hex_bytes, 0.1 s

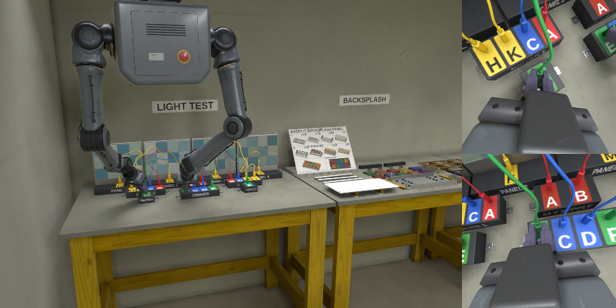R -244 538 1703, -20 64 74, 97 0 26, 12. L -445 539 1654, 27 77 58, 91 0 -42, 12. Base. Camera 595, 0 21 98, 100 2 0

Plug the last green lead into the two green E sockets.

800800800800800800FFF80F7FE80C800800800FFF800800800
